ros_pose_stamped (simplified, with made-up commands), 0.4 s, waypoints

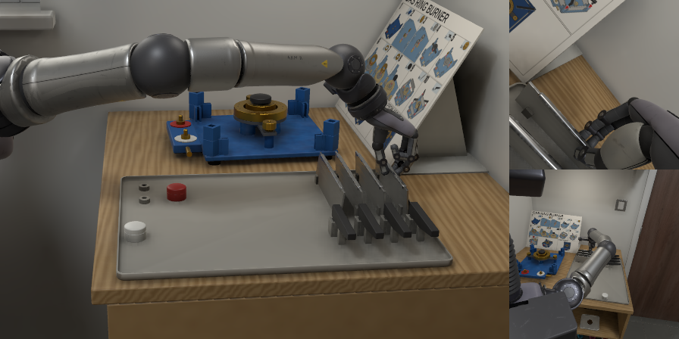R 590 -493 55, 0 0 -100, 86 -51 0, 6, tips 13 28 105, 20 46 105, 5 47 105, -8 34 56. Base. Camera -393 -1390 549, 57 74 -36, 79 -61 2
pose: {position: {x: 0.5905, y: -0.4930, z: 0.0550}, orientation: {x: 0.868, y: 0.496, z: -0.002, w: 0.000}}
gripper: {position: 0.0056}
thumb: {thumb_x: 0.0127, thumb_y: 0.0283, thumb_z: 0.1046}
index: {index_x: 0.0201, index_y: 0.0460, index_z: 0.1054}
middle: {middle_x: 0.0053, middle_y: 0.0471, middle_z: 0.1053}
ring: {ring_x: -0.0085, ring_y: 0.0339, ring_z: 0.0559}
base: {forward: 0.0000, left: 0.0000, turn_left: 0.000}

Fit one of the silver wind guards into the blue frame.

pose: {position: {x: 0.5907, y: -0.4932, z: 0.0579}, orientation: {x: 0.868, y: 0.496, z: -0.002, w: 0.000}}
gripper: {position: 0.0000}
thumb: {thumb_x: 0.0139, thumb_y: 0.0425, thumb_z: 0.1006}
index: {index_x: 0.0184, index_y: 0.0415, index_z: 0.1033}
middle: {middle_x: 0.0044, middle_y: 0.0406, middle_z: 0.1026}
ring: {ring_x: -0.0085, ring_y: 0.0339, ring_z: 0.0529}
base: {forward: 0.0002, left: -0.0001, turn_left: 0.000}
